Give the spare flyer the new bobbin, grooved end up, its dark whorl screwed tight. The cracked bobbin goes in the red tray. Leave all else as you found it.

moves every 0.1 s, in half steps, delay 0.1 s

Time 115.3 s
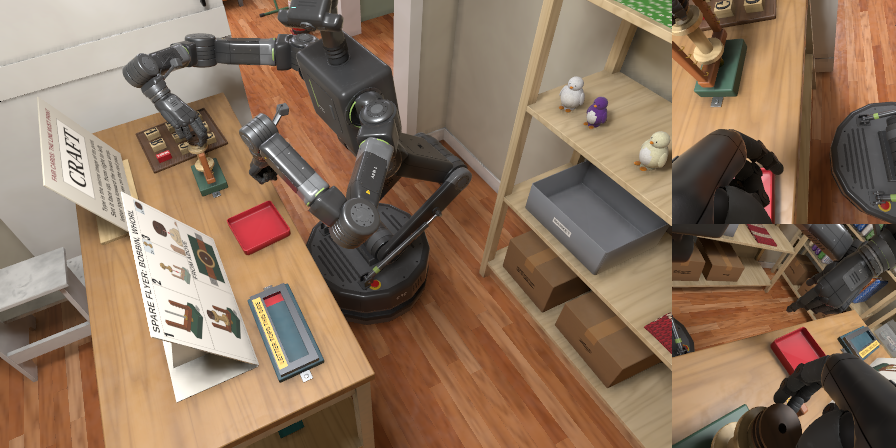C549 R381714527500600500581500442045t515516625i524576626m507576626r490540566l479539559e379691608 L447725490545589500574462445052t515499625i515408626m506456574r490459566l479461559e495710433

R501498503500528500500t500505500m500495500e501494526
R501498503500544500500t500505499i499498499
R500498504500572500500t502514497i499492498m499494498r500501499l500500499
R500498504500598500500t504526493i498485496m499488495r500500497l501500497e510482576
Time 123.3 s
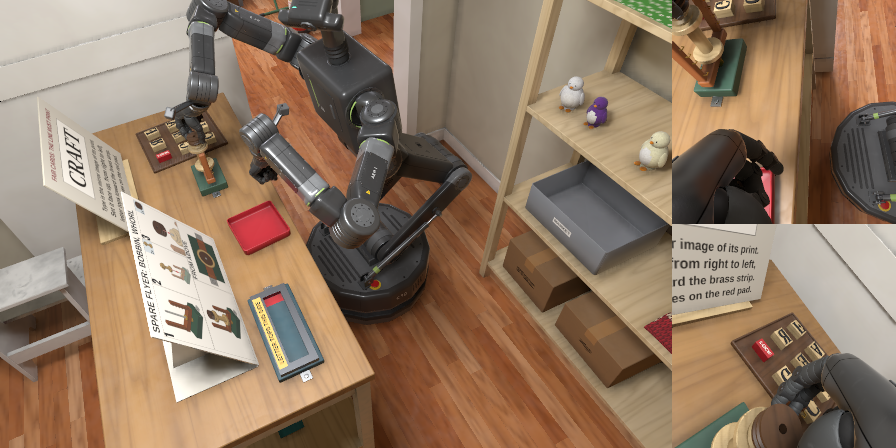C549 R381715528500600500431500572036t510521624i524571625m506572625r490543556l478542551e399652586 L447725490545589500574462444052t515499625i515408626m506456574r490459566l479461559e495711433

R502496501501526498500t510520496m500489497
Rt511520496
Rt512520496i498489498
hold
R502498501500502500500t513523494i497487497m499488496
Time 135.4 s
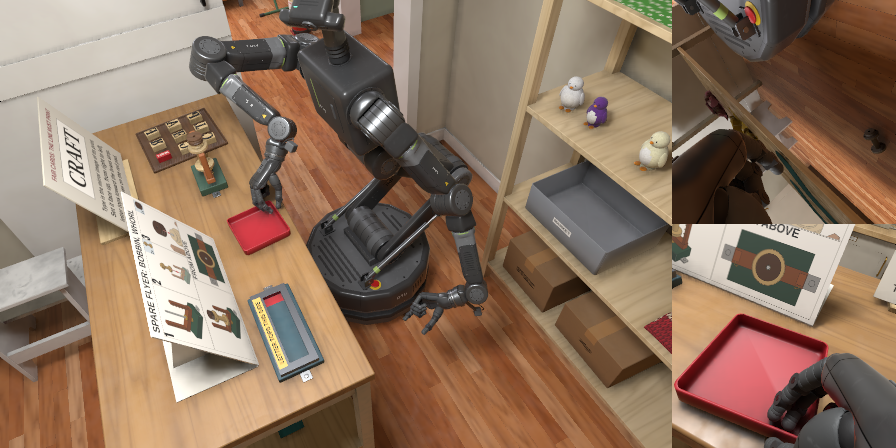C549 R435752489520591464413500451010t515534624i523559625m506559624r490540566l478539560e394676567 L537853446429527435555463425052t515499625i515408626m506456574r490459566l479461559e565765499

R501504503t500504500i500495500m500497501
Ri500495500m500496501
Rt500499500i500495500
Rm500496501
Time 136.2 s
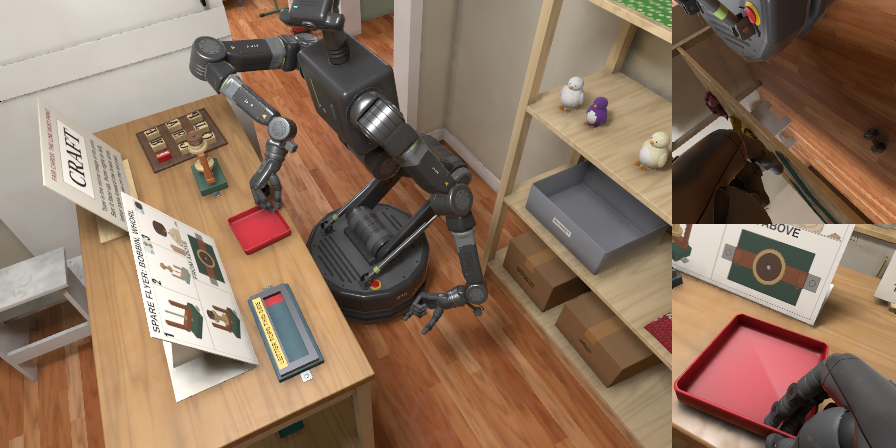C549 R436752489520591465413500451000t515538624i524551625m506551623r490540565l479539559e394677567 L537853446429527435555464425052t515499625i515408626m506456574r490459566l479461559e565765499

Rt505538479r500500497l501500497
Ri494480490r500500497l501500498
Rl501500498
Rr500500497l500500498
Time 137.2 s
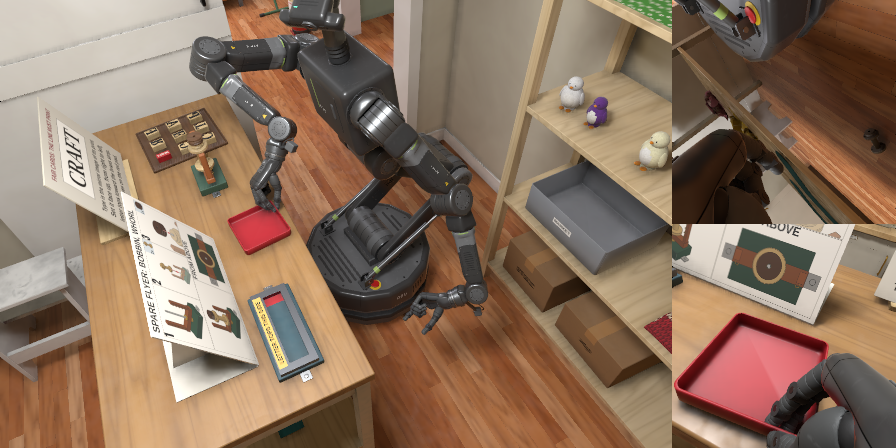C549 R435751489520591465413500451000t515539624i523551625m507551623r490541557l479540552e394675567 L537853446429527435555464425052t515499625i515408626m506456574r490459566l479461559e565765499

R499454502t503527488i496486493m498490495l500501499
R497450501r500501499e508466514
R498456499t505527487i498482492m501488494r500502499l500501499
R498472499t505531484i500479490m499486492
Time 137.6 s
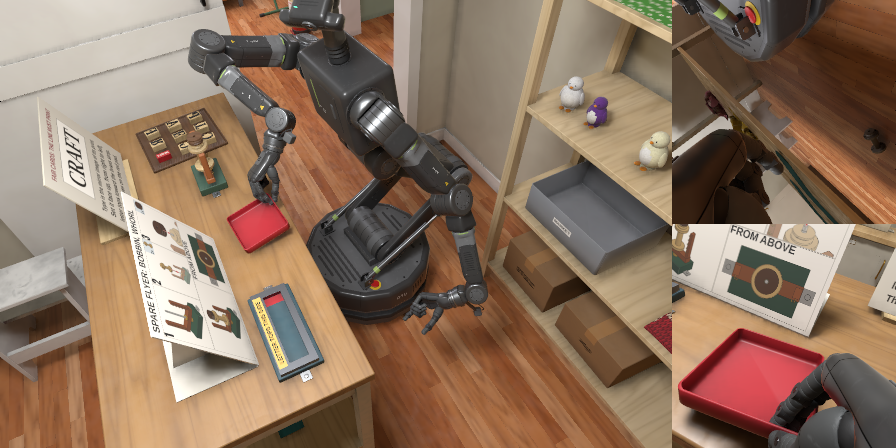C549 R435742489520591465413500451000t514540624i518552625m506552624r490542556l478541551e395670570 L537853446429527435555463425052t515499625i515408626m506456574r490459566l479461559e565765499

R499488502t505534481i498477488m500485491
Rt503536479
Rm500485490
hold
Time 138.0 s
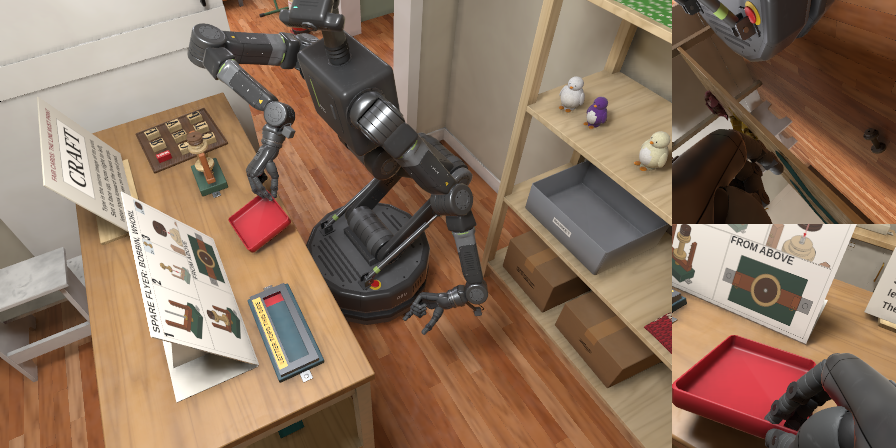C549 R436740489520591465413501451000t517540624i524552626m505551624r490543555l478542551e395669571 L537853446429527435555464425052t515499625i515408626m506456574r490459566l479461559e565765499

R497490501 L491498507499504502500
R497476501t502535480 L477500521496510505500
R497464501 L456502537493520508500
R497460501 L437504553489530511500
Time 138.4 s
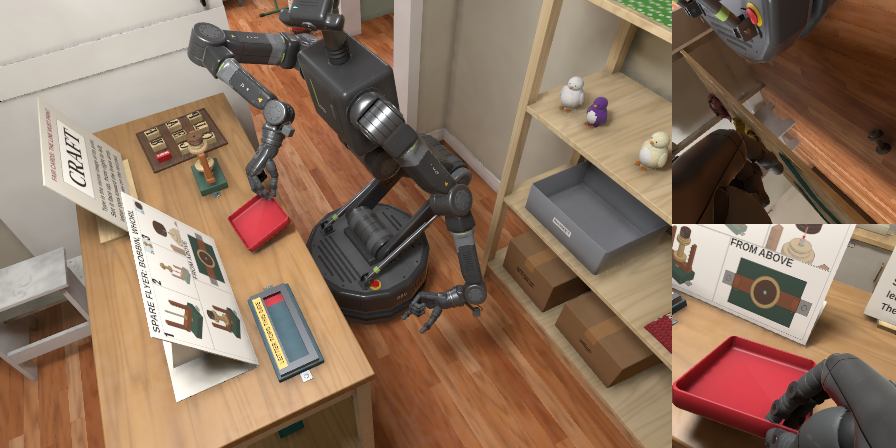C549 R435737489520591465413501451000t517541623i524552626m506552624r490543555l478542551e395667572 L534853449425524438552463423052t515499625i515408626m506456574r490459566l479461559e564766499

R497458501 L423504563489538513500
R498456499e508474512 L414506570488540515500
R499456502t501535480e508474514 L412504569487542517500
R499456502e508476512 L411504571487542517500
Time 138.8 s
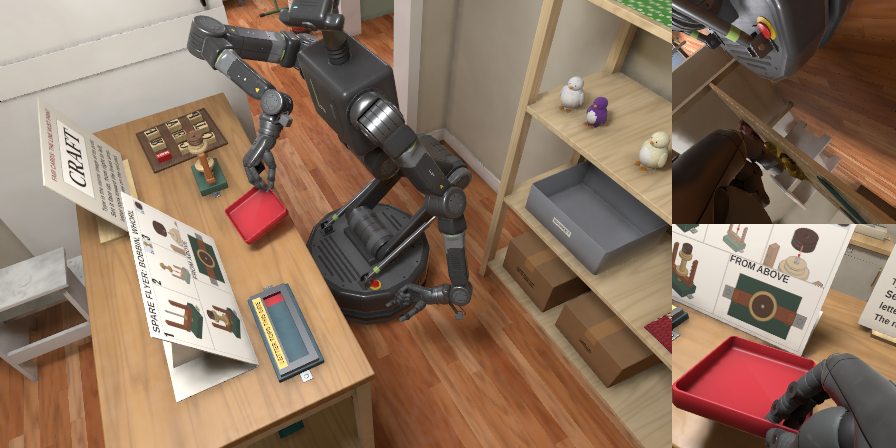C549 R435729489520591465413501451000t517541623i524552626m506552624r490543555l478542551e396662575 L517854463410512458534461415052t515499625i515408626m506456574r490459566l479461559e558770500

R497460501 L411504571488544515500
R498462499 L411506571488544515500
R497472501 L409506570487542517500
Rt500534481 L409506570487542517500
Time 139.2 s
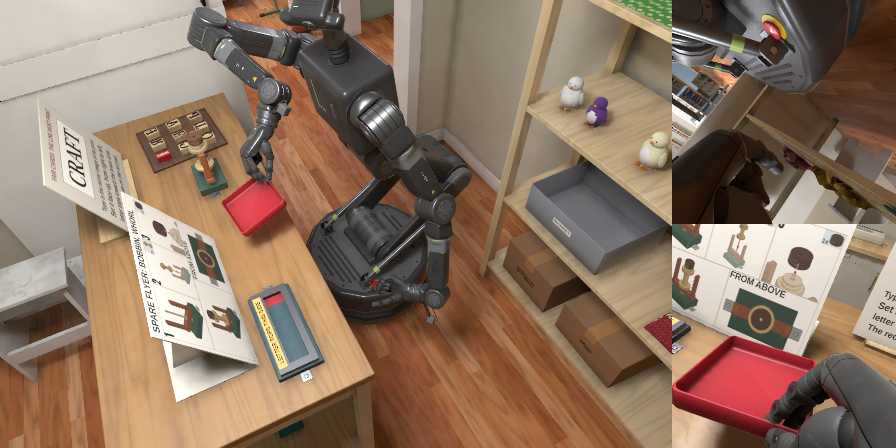C549 R435721489520591465413501451000t517541623i524552626m506552624r490543555l478542551e397659577 L499855479401498487513456411052t515499625i515408626m506456574r490459566l479461559e550774499

L411504571486542514500
R499498502 L411504571486544514500
L412502574486542514500e452518491
L410502573486542514500e446516490
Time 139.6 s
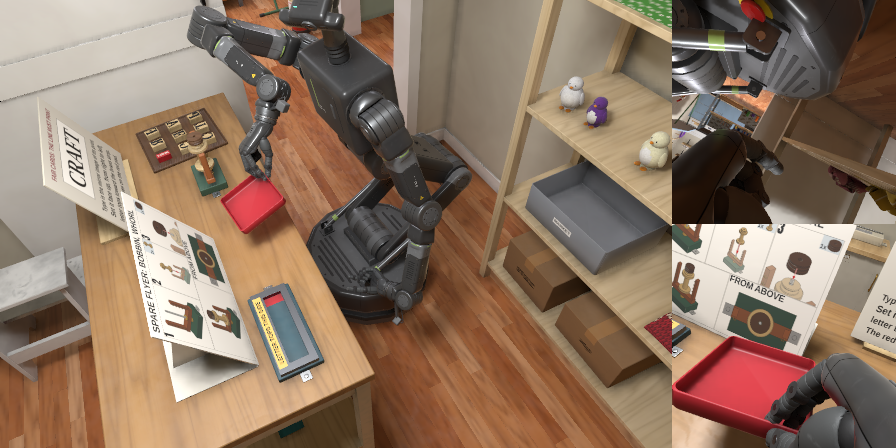C549 R435720489520591465413501451000t516541623i524552626m506552624r490543555l478542551e397659577 L481855495402487517492448415052t515499625i515408626m506456574r490459566l479461559e540778498

L415502573486542514500e443516493
L419500568487540512500
L433500558488534510500
L449498545491524507500
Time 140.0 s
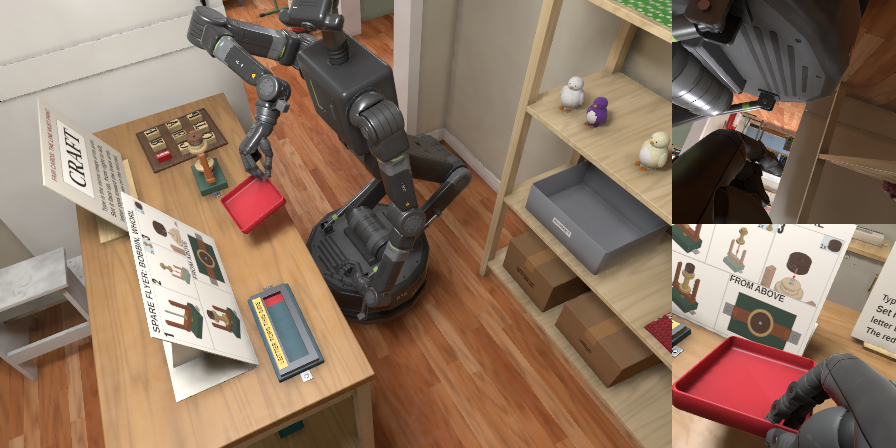C549 R435720489521591465413501451000t516541623i524552626m506552624r490543555l478542551e397659577 L464856510413481546474438425052t515499625i515408626m506456574r490459566l479461559e528781498

L470498527494514504500
L487498512497506501500
Rt499534481 L497498503500502500500
hold
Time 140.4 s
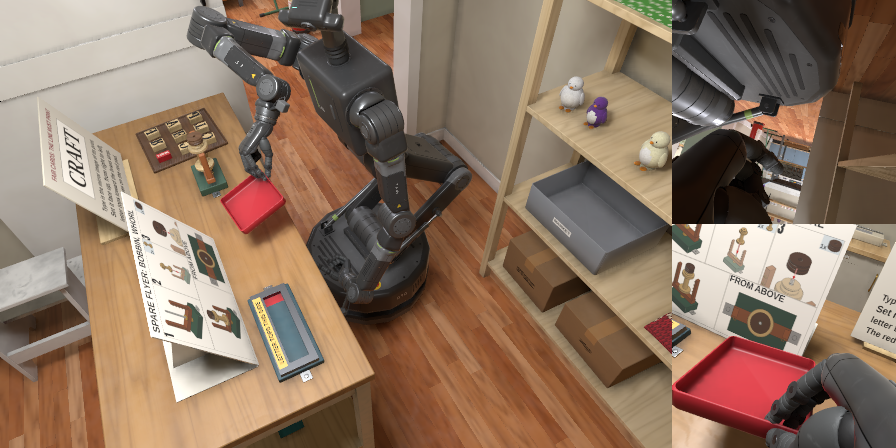C549 R435720489521591465413501451000t516541623i524552626m506552624r490543555l478542551e397659577 L459856516418480554470435430052t515499625i515408626m506456574r490459566l479461559e525781498

hold
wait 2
R501498503 L502498501
L501498503
hold
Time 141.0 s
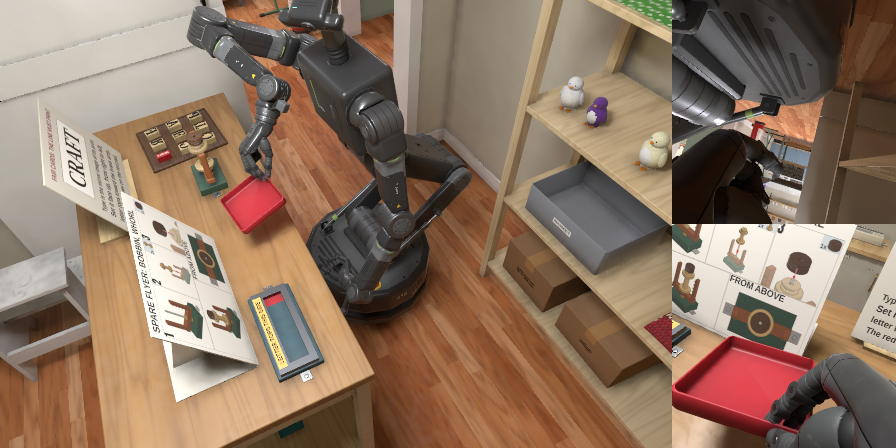C549 R435720489521591465413501451000t516541623i524552626m506552624r490543555l478542551e397659577 L459856516418480554470436430052t515499625i515408626m506456574r490459566l479461559e525781498

R501496503t498534481
hold
hold
hold
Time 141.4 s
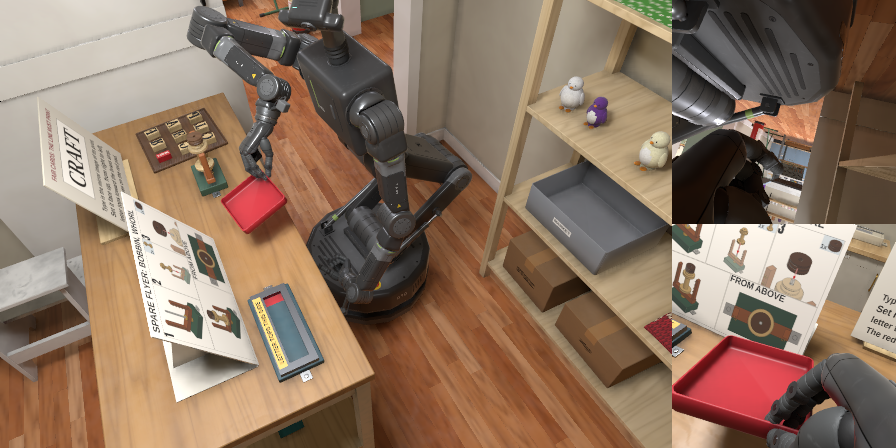C549 R435720489521591465413501451000t516541623i524552626m506552624r490543555l478542551e397659577 L459856516418480554470436430052t515499625i515408626m506456574r490459566l479461559e525781498

B500500504
B500501510
L502500501 B501502517
B501503524
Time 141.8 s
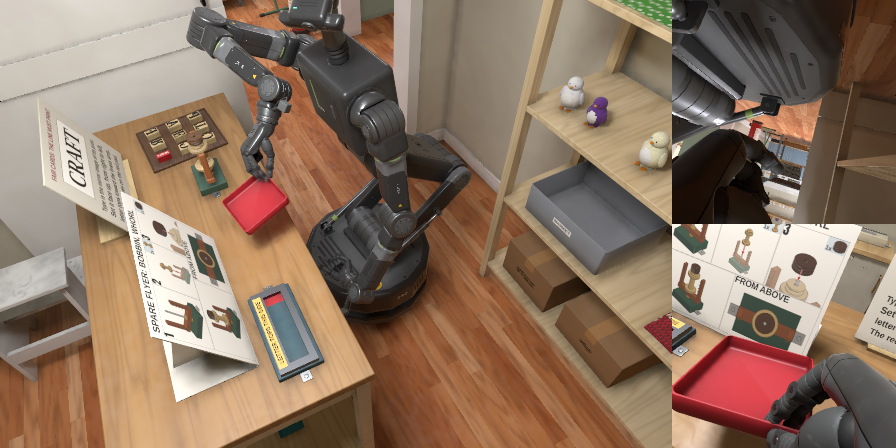C549 R438720487521591465414501448000t516541623i524552626m506552624r490543555l478542551e397659574 L461856514417480552472435429052t515499625i515408626m506456574r490459566l479461559e527781498

L500498500 B501503531
B501504538
Ri493477487 B501505545
Rt498533482 B501506550
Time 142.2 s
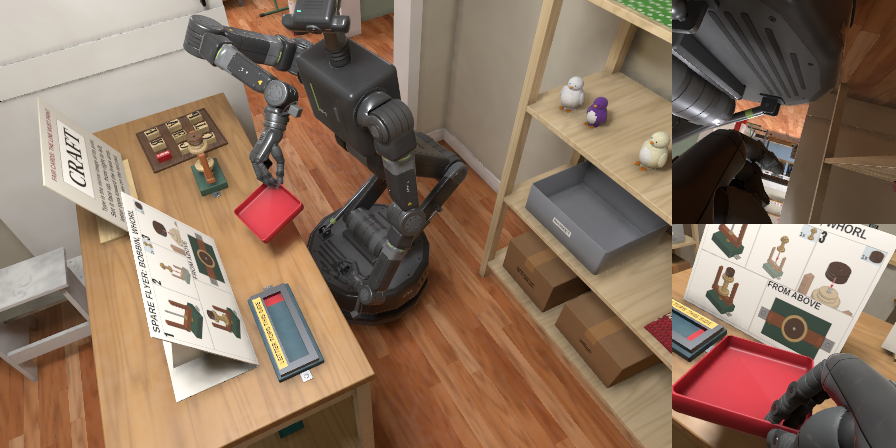C549 R448720479525591468421501439000t516541623i524552626m506552624r490543555l478542551e398659561 L468856508411480542480436426052t515499625i515408626m506456574r490459566l479461559e535781500

R501498503 B502506556
B502506561
B501507566
B501508571
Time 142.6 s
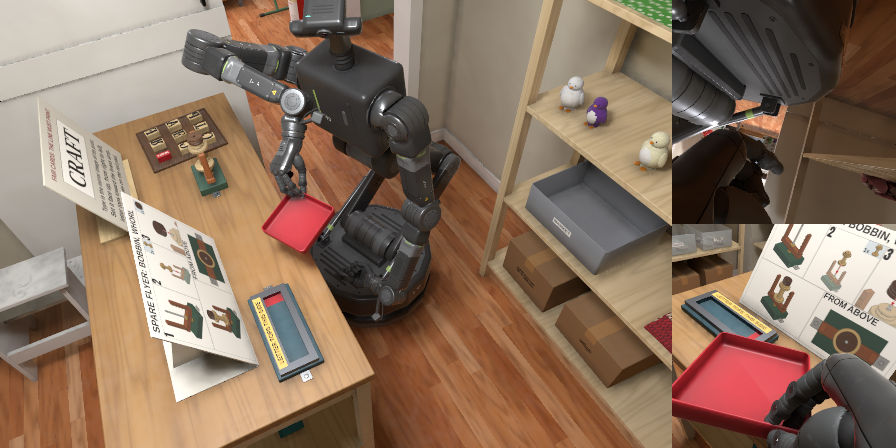C549 R465720468531591473433501426000t515540624i524551625m506552624r490543555l478542551e402659539 L480856501405480525493436424052t515499625i515408626m506456574r490459566l479461559e548781504

B502508575
B502508578
B502508579
B502509581
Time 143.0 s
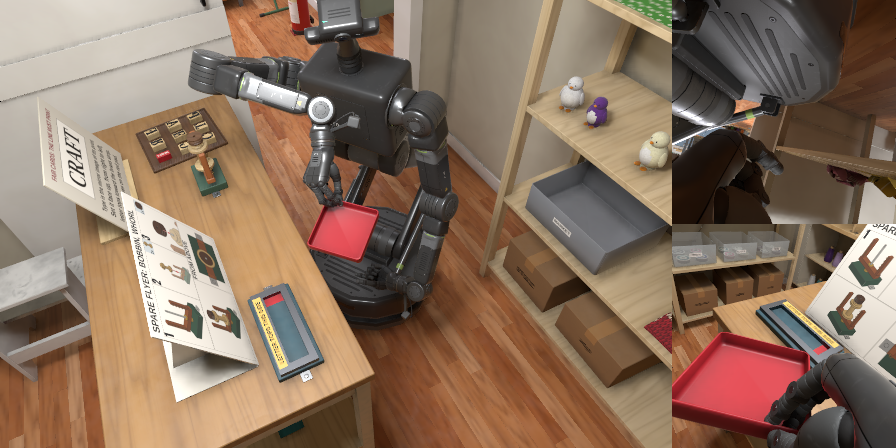C549 R491720459536591481452501412000t515540624i524551625m506552624r490543555l478542551e412659513 L497856494402480502511436424052t515499625i515408626m506456574r490459566l479461559e562781514

R499498502498500499500 B502509582
R499498502 B502509583
B502509584
B502509585
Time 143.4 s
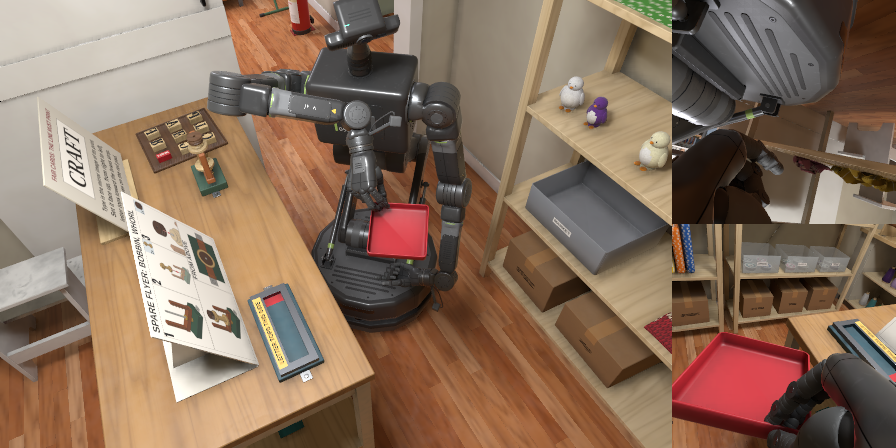C549 R520720456540591491476500403000t515540624i524551625m506552624r490543555l478542551e430659489 L517856492405480478530436430052t515499625i515408626m506456574r490459566l479461559e575781527

B502509582
B502509581
B502508578
B502508575
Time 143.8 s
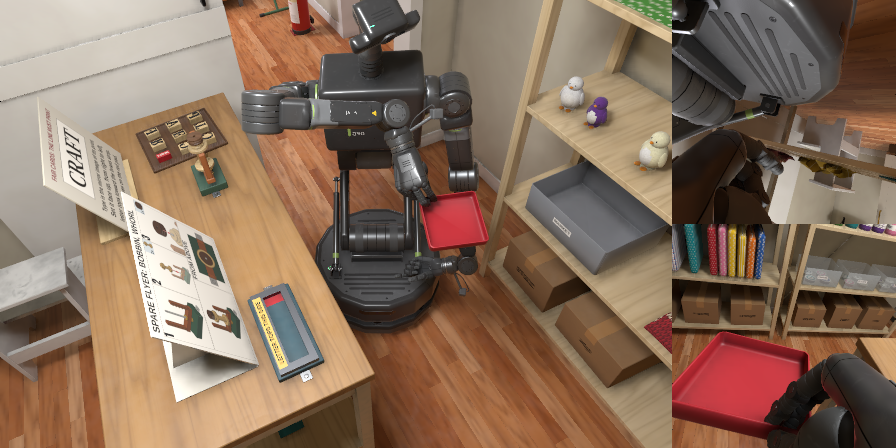C549 R548720461541591501500501400000t515540624i524551625m506552624r490543555l478542551e453659470 L537856495413480455546436439052t515499625i515408626m506456574r490459566l479461559e584781543

B502508572
B502507567
B501506562
B501506558
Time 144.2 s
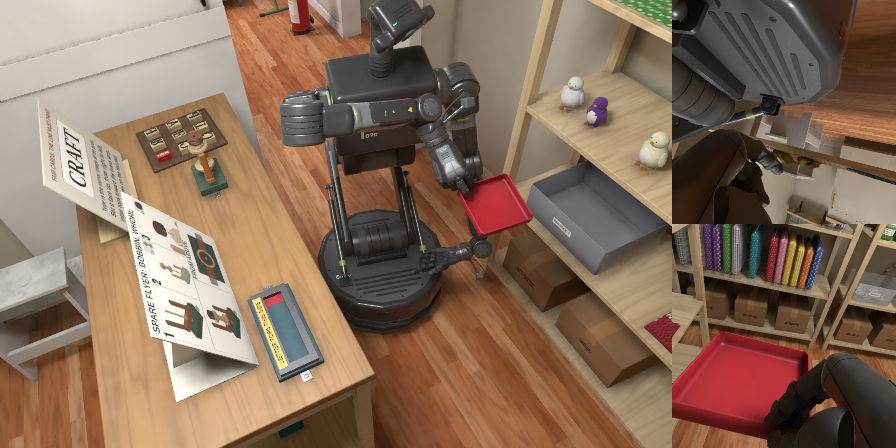C549 R570720470540591509521501402000t515540624i524551625m506553624r490543555l478542551e475659459 L552856500424480438558436450052t515499625i515408626m506456574r490459566l479461559e589781558

B501506553
B502505547
B501504541
B501504534
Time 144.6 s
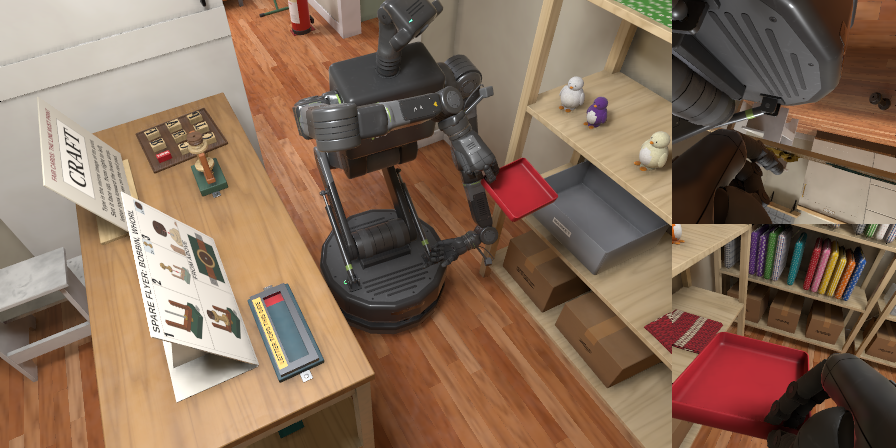C549 R585720479538591515535500406000t515540624i524551625m506553624r490543555l478542551e492659455 L562856507434480427565436459052t515499625i515408626m506456574r490459566l479461559e590781568

B501503527
B501502520
B500501513
B500501506
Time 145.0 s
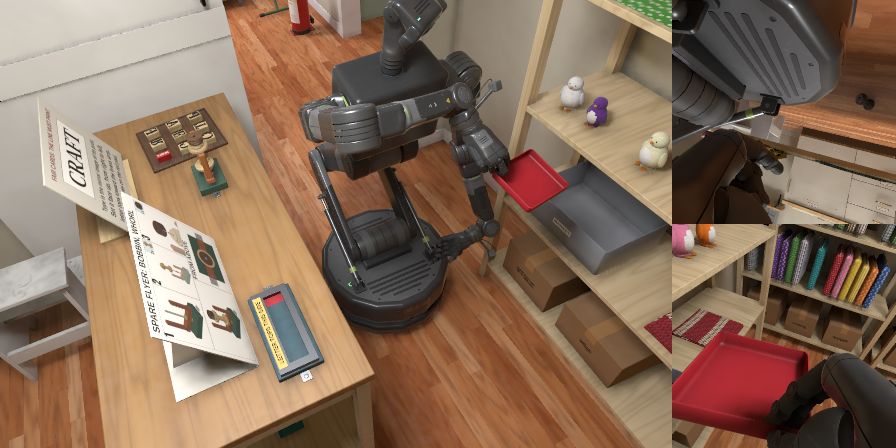C549 R590720483537591517541500409000t515540624i524551625m506553624r490543555l478542551e499659453 L566856510439480423567436463052t515499625i515408626m506456574r490459566l479461559e590781573

hold
hold
R507516492499494502500 L504500495495506496500
R515538482500488504500 L509500488493512491500
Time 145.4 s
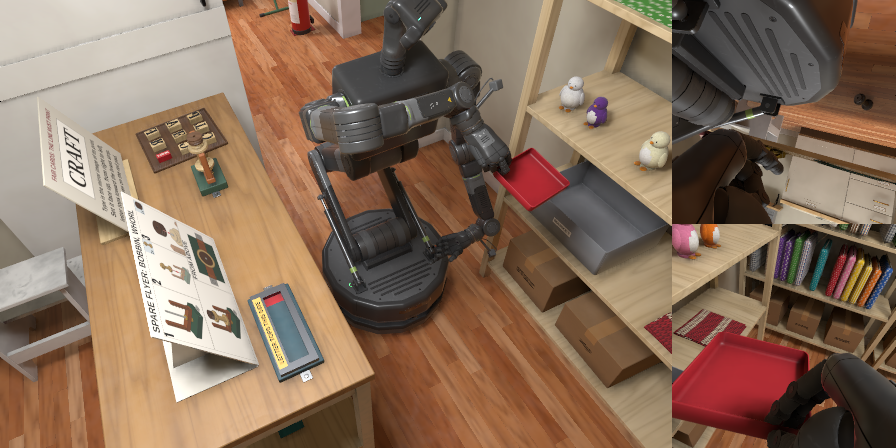C549 R591721483536591518542500409000t515540624i524551625m506553624r490543555l478542551e500660453 L567856510438480424566435463052t515499625i515408626m506456574r490459566l479461559e590781573

R527562469502484507500 L513500482488518487500
R536574462502482507500e520550482 L514502480485522484500
R537582458500482504500 L515502478483526483500
R536582456499484502500 L515502478483526483500
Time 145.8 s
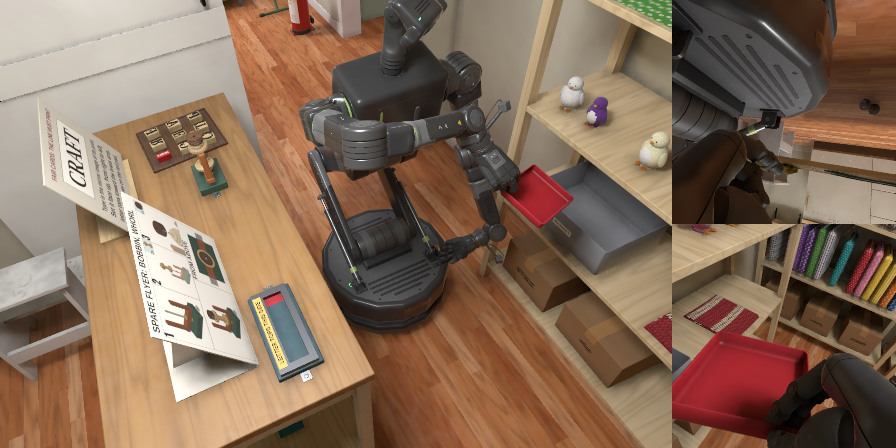C549 R598736476529593523553504415000t515540624i524551625m506553624r490543555l478542551e504670449 L569856506426480436553425462052t515499625i515408626m506456574r490459566l479461559e595781565

R535582453501486498500 L516500476483526483500
R534582449501488496500e514562486 L516500476484526481500
R531580447500490496500 L516500476484526481500
R529578447500492494500t498533482m498483489 L516502476481526482500
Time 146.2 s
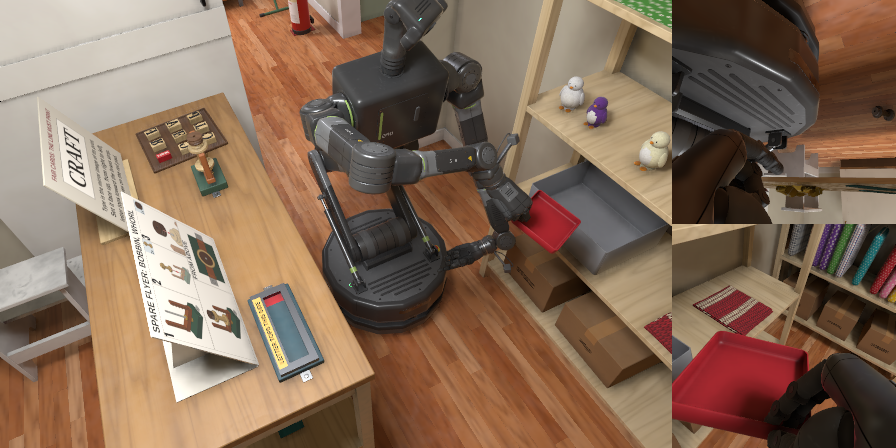C549 R605754466527593526561504421000t515540624i524551625m506553624r490543555l478542551e506683446 L572857502413483454536414463052t515499625i515408626m506456574r490459566l479461559e599779555

R527578446501494492500 L513502477483524483500
R524580443499496491500e507568494 L513500477483524483500
R519580443497498490500e507566498 L513498477483524483500
R515580444497498490500e504568500 L513498477483524483500
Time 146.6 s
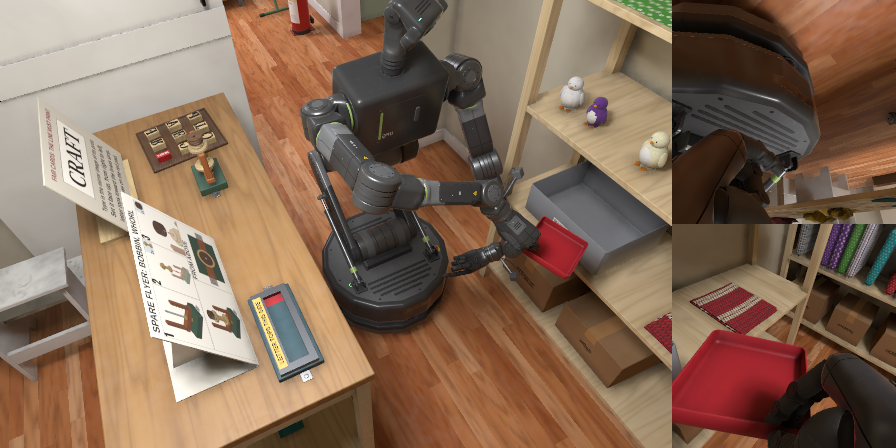C549 R611770455531591527564501423000t514540624i524550625m508553624r490543555l478542551e508697444 L575858498405489472520407470052t515499625i515408626m506456574r490459566l479461559e601776545

R511582442500500489500e502574501 L509498482486520486500
R507584443500500489500e499576504 L507500488491514490500
R502582443498502489500e497576507 L503498493496508494500
R498582444499502487500
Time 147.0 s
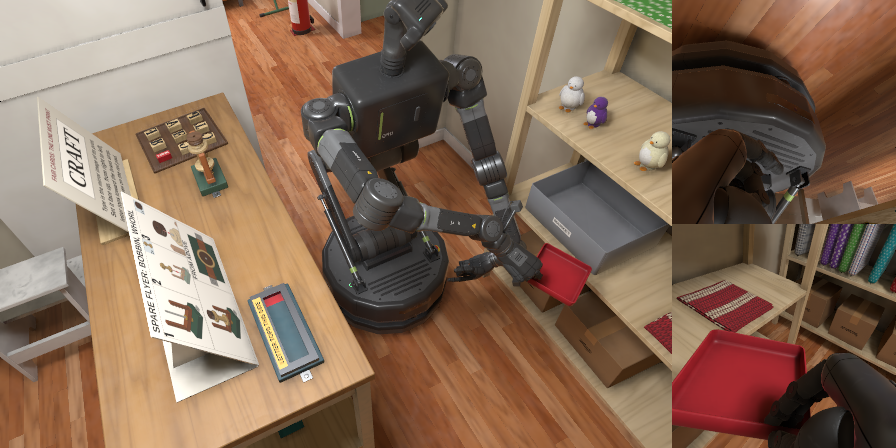C549 R613788443536589527564497423000t514540623i524550625m508553624r490543555l478542551e508712445 L576858495402494483510404475052t515499625i515408626m506456574r490459566l479461559e602774540

R493584444500504487500
R487584444500504487500
R480586445500506487500t500533482m497483489
R472584449500508487500
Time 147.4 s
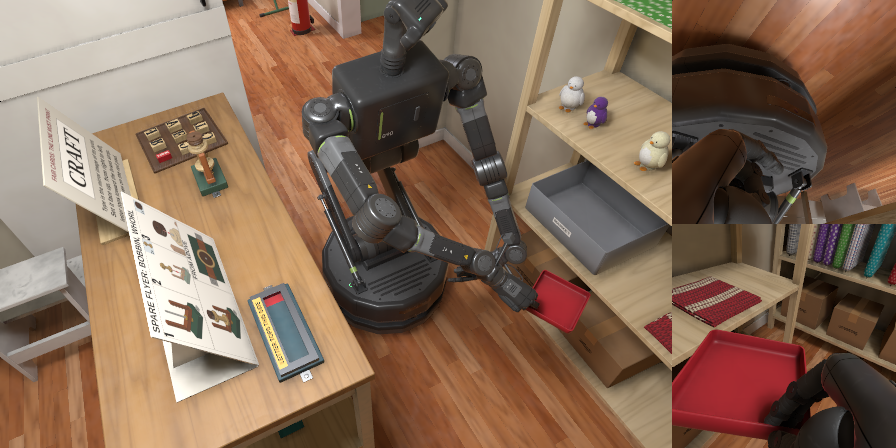C549 R611806432543586526562492422000t514540623i524550625m507553624r490543555l478542551e507728449 L576858495402495483509404475052t515499625i515408626m506456574r490459566l479461559e602774540

R464582454500510487500
R457582456502512488500
R449582459502516488500m498482488
R442578465504518489500
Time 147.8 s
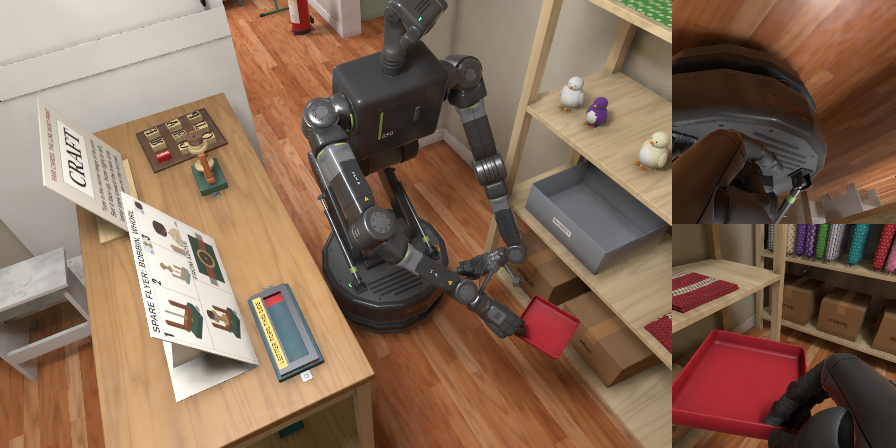C549 R603823423552582524555489417000t514540623i524550625m506553624r490543555l478542551e504745456 L576858495402495483509404475052t515499625i515408626m506456574r490459566l479461559e602774540

R432578470506522489500
R431572474506524489500
R424572480505526491500
R423568484505528493500
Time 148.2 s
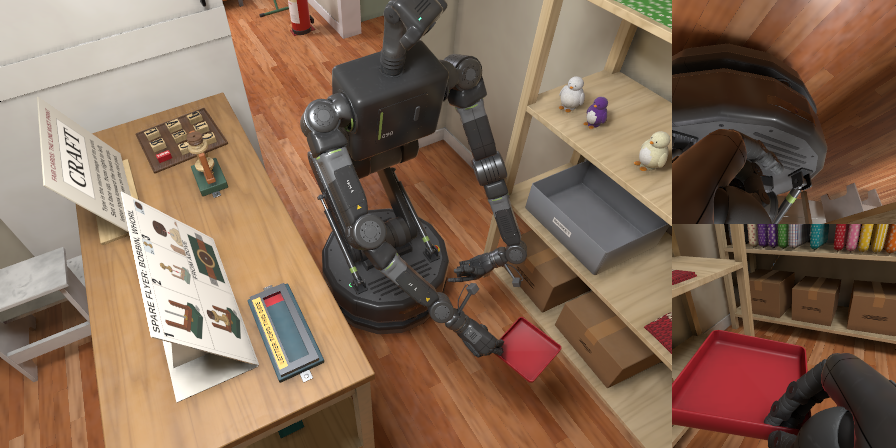C549 R589839417560578519541490409000t514540623i524550625m507553624r490543555l478542551e499758466 L576858495402495483509404475052t515499625i515408626m506456574r490459566l479461559e602774540

R420566487505530493500
R420562491505532493500
R417560494506536496500
R417556494507538498500t501533483
